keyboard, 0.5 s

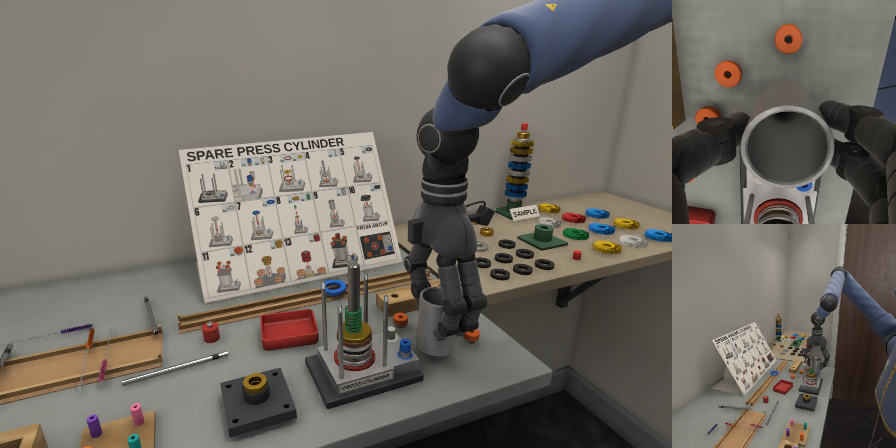R 142 363 559, 1 100 0, 35 -1 -94, 48, tips 0 -36 176, 15 36 178, -15 34 178. Base. Camera 1234, -1 36 93, 100 2 0

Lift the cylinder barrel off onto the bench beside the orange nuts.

> d1 f10 z7 thumb 0 -27 8 index 0 22 4 middle 0 23 5
